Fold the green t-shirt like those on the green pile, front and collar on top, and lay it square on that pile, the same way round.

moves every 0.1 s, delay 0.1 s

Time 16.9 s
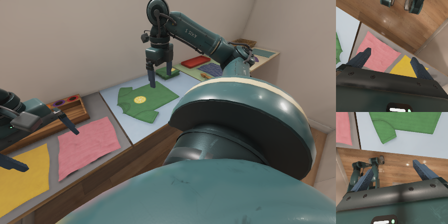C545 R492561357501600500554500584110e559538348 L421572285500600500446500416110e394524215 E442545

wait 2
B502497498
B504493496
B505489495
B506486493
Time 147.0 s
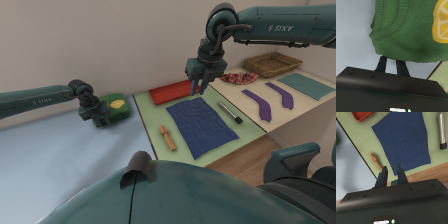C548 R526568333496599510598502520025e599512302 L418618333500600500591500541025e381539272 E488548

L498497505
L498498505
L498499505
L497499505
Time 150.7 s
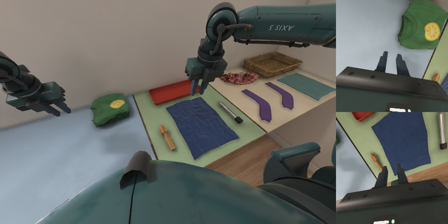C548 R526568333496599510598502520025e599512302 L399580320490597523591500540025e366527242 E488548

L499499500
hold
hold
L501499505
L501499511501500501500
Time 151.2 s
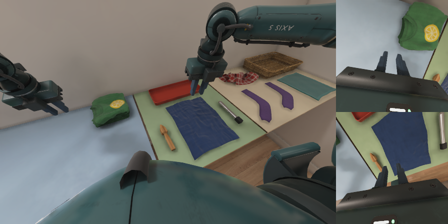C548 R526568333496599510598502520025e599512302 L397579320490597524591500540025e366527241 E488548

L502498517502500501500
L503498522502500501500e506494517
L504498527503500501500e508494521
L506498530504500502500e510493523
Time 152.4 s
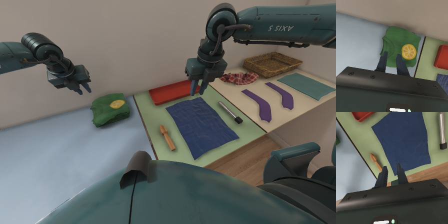C548 R526568333496599510598502520025e599512302 L407579351484592535591500540025e378524266 E488548

L504500505
hold
L500501500
hold
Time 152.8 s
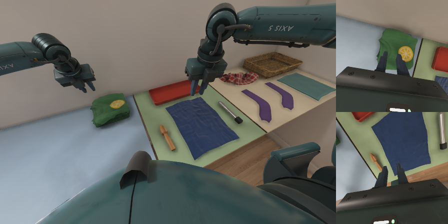C548 R526568333496599510598502520025e599512302 L409579354483592537591500541025e380524268 E488548

hold
hold
L500500500500502501519
L500501500499505502500
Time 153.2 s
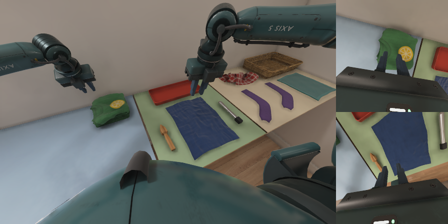C548 R526568333496599510598502520025e599512302 L409580354483592537592500540025e380525268 E488548

L500501500499509504500
L500502501498512505500
L500503501497515506500
L501503501497517507500
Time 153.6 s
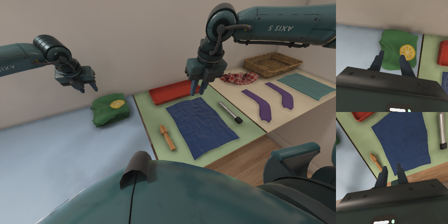C548 R526568333496599510598502520025e599512302 L409580354483591537596507527044e380525268 E488548

L501503501497517507500
L501503501497517507500
L500503501497517507500
L500503501497518507500e501496500
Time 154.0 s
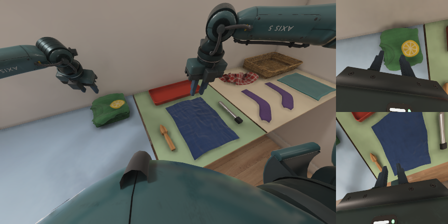C548 R526568333496599510598502520025e599512302 L409582354483591537598518501044e380525269 E488548

L500503501497517507500
L500503501498517508500
L500503501498517507500
L500503501497517507500
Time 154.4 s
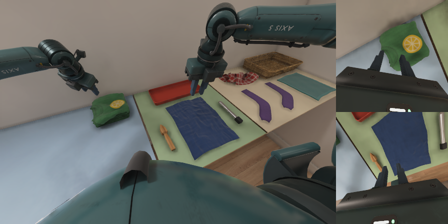C548 R526568333496599510598502520025e599512302 L409583355483591539593528475044e380524269 E488548

L500503501497517507500
L501503501497517507500
L500503501497517507500
L500503502497517508500
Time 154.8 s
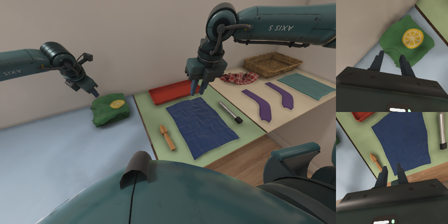C548 R526568333496599510598502520025e599512302 L409584355483591539580536451044e380524269 E488548

L500503502497517508500
L500503501497517507500
L500503501497517507500
L500503501497517508500
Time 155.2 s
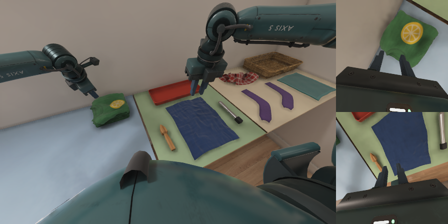C548 R526568333496599510598502520025e599512302 L409585356483590539560541432044e381524270 E488548

L500503501497517508500
L500503501497517508500
L500503502496517508500
L500503502496517507500e503496503
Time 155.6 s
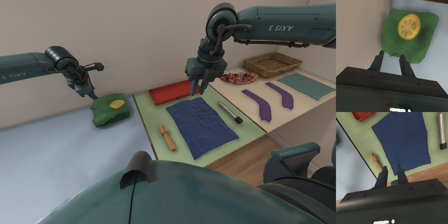C548 R526568333496599510598502520025e599512302 L409587356483590540536543417044e381524270 E488548

L500503502497517507500
L500503502497517507500
L500503502497517508500
L500503502497517508500
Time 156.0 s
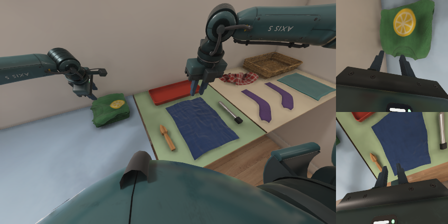C548 R526568333496599510598502520025e599512302 L409588357483590539509541409044e382524271 E488548

L500503502497517508500
L499504503497517507500
L499504503497517507500
L499504504497517508500
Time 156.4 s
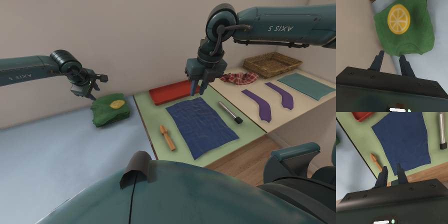C548 R526568333496599510598502520025e599512302 L409590358483590540481537409044e383524272 E488548

L499503504497517508500
L499503505496517508500
L498504506496517508500
L498504506497516508500
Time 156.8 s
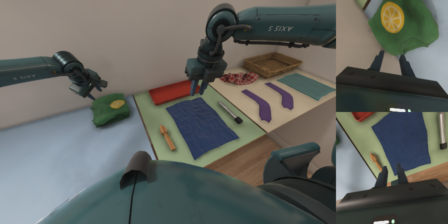C548 R526568333496599510598502520025e599512302 L409591360482590540454529416044e384524273 E488548

L497504506497516508500
L497504508497517508500
L497506509497517508500
L497506510497517508500
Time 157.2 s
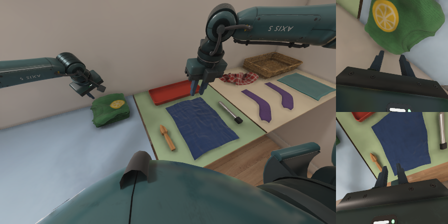C548 R526568333496599510598502520025e599512302 L408593363482590541432518429044e385525275 E488548

L496506511497516508500
L495507512497516507500
L493511516497513506500
L491515520498510505500
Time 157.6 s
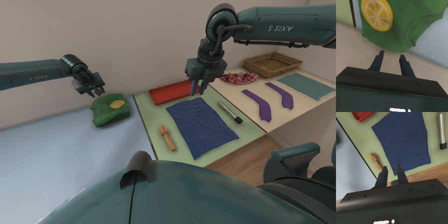C548 R526568333496599510598502520025e599512302 L406596368482589541416507447044e388527278 E488548

L491517522498509504500
L490516522499507503500
L491513518499505503500
L493509513500504502500
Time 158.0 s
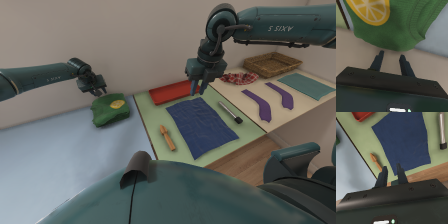C548 R526568333496599510598502520025e599512302 L402603377482589541410501457044e394533284 E488548

L497504507
hold
hold
hold
hold
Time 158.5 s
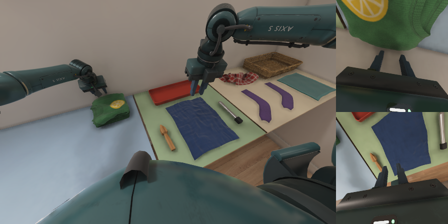C548 R526568333496599510598502520025e599512302 L401605380482589541409500459044e397536286 E488548

L500501501
L499502502
L499504502
L499504503
L499505503499501501500
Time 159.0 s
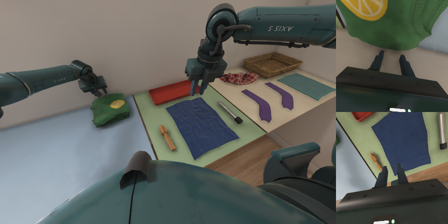C548 R526568333496599510598502520025e599512302 L400606381482589541409500459044e397537286 E488548

L499505503
L499505502500500500500
L499505502
L500506501
